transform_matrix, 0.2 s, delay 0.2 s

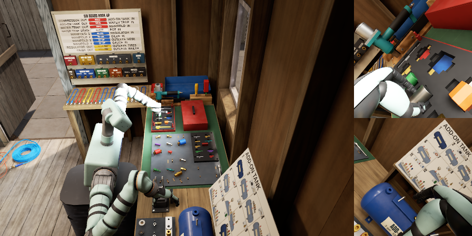R 387 -398 360, 0 0 -100, 100 0 0, 81, tips 13 -10 103, 18 89 104, 3 90 105. L 342 652 38, -1 -1 -100, -2 -100 1, 11, tips 13 -22 104, 13 -54 105, 6 -37 54. Base. Camera 420 -1111 1359, 3 80 -60, 100 -6 -2
right matrix: 0.001 1.000 0.000 0.387 1.000 -0.001 0.001 -0.398 0.001 0.000 -1.000 0.360; gripper: 0.081; thumb: 0.013 -0.010 0.103; index: 0.018 0.089 0.104; middle: 0.003 0.090 0.105
left matrix: 1.000 -0.021 -0.011 0.342 -0.021 -1.000 -0.009 0.652 -0.011 0.009 -1.000 0.038; gripper: 0.011; thumb: 0.013 -0.022 0.104; index: 0.013 -0.054 0.105; middle: 0.006 -0.037 0.054
base: 0.000 0.000 0.000

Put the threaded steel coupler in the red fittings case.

right matrix: 0.001 1.000 0.000 0.387 1.000 -0.001 0.002 -0.398 0.002 0.000 -1.000 0.360
left matrix: 1.000 -0.020 -0.008 0.342 -0.021 -1.000 -0.012 0.652 -0.008 0.012 -1.000 0.036; gripper: 0.000; thumb: 0.013 -0.029 0.103; index: 0.014 -0.046 0.103; middle: 0.006 -0.037 0.053
